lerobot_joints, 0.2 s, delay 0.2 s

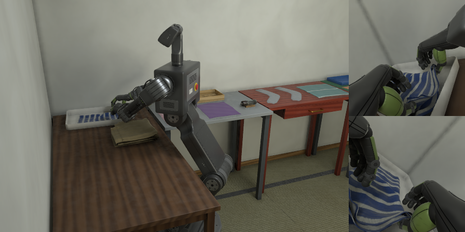R joints 62 53 -93 67 26 8 52, 639 -322 58, 44 17 -88, 80 37 47, 28, tips 14 25 124, 21 68 126, 4 68 125, -13 69 122, -28 71 109. L joints 51 -13 -87 56 160 51 -76, 562 -227 62, 46 -34 -82, -86 6 -50, 28, tips 15 -25 125, 21 -69 125, 4 -69 125, -13 -69 122, -28 -71 110. Torso joints 446. Base. Camera -618 1618 899, 35 -86 -37, -93 -37 -1
{"right_j1.pos": 62.4, "right_j2.pos": 52.8, "right_j3.pos": -92.5, "right_j4.pos": 67.2, "right_j5.pos": 26.4, "right_j6.pos": 7.5, "right_j7.pos": 52.0, "right_grip.pos": 29, "right_thumb_x.pos": 14.5, "right_thumb_y.pos": 25.4, "right_thumb_z.pos": 124.5, "right_index_x.pos": 21.3, "right_index_y.pos": 68.4, "right_index_z.pos": 125.6, "right_middle_x.pos": 4.3, "right_middle_y.pos": 68.4, "right_middle_z.pos": 125.2, "right_ring_x.pos": -12.9, "right_ring_y.pos": 68.9, "right_ring_z.pos": 121.8, "right_little_x.pos": -27.9, "right_little_y.pos": 71.3, "right_little_z.pos": 109.3, "left_j1.pos": 51.3, "left_j2.pos": -13.1, "left_j3.pos": -86.7, "left_j4.pos": 55.9, "left_j5.pos": 159.6, "left_j6.pos": 51.1, "left_j7.pos": -76.0, "left_grip.pos": 29, "left_thumb_x.pos": 14.8, "left_thumb_y.pos": -25.4, "left_thumb_z.pos": 124.5, "left_index_x.pos": 21.2, "left_index_y.pos": -68.6, "left_index_z.pos": 125.2, "left_middle_x.pos": 4.1, "left_middle_y.pos": -68.8, "left_middle_z.pos": 125.1, "left_ring_x.pos": -12.7, "left_ring_y.pos": -69.2, "left_ring_z.pos": 122.0, "left_little_x.pos": -27.5, "left_little_y.pos": -71.0, "left_little_z.pos": 109.5, "t1.pos": 446.4, "forward.pos": 0.0, "left.pos": 0.0, "turn_left.pos": 0.0}

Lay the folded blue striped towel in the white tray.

{"right_j1.pos": 62.4, "right_j2.pos": 56.6, "right_j3.pos": -92.2, "right_j4.pos": 71.6, "right_j5.pos": 26.3, "right_j6.pos": 6.9, "right_j7.pos": 51.8, "right_grip.pos": 39, "right_thumb_x.pos": 14.7, "right_thumb_y.pos": 20.2, "right_thumb_z.pos": 124.4, "right_index_x.pos": 21.4, "right_index_y.pos": 73.8, "right_index_z.pos": 125.6, "right_middle_x.pos": 4.3, "right_middle_y.pos": 73.9, "right_middle_z.pos": 125.2, "right_ring_x.pos": -12.9, "right_ring_y.pos": 74.0, "right_ring_z.pos": 121.8, "right_little_x.pos": -27.9, "right_little_y.pos": 76.1, "right_little_z.pos": 109.3, "left_j1.pos": 50.8, "left_j2.pos": -13.2, "left_j3.pos": -86.6, "left_j4.pos": 59.3, "left_j5.pos": 159.9, "left_j6.pos": 54.4, "left_j7.pos": -77.4, "left_grip.pos": 40, "left_thumb_x.pos": 14.7, "left_thumb_y.pos": -19.3, "left_thumb_z.pos": 124.5, "left_index_x.pos": 21.2, "left_index_y.pos": -72.7, "left_index_z.pos": 125.2, "left_middle_x.pos": 4.1, "left_middle_y.pos": -72.9, "left_middle_z.pos": 125.1, "left_ring_x.pos": -12.7, "left_ring_y.pos": -73.4, "left_ring_z.pos": 122.0, "left_little_x.pos": -27.6, "left_little_y.pos": -76.1, "left_little_z.pos": 109.5, "t1.pos": 446.4, "forward.pos": -0.2, "left.pos": 0.0, "turn_left.pos": 0.0}
